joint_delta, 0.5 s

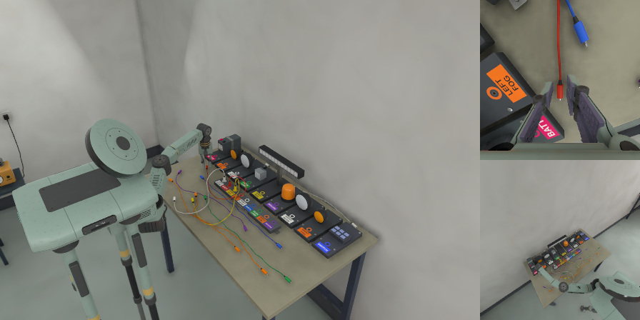R joints -61 99 87 47 86 98 134, 765 412 38, 0 0 -100, -86 51 0, 24. Torso joints 617. Base. Camera -169 -1246 1301, 49 68 -55, 81 -59 -1

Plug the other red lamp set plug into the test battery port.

R494486506513505486496500 B500500500
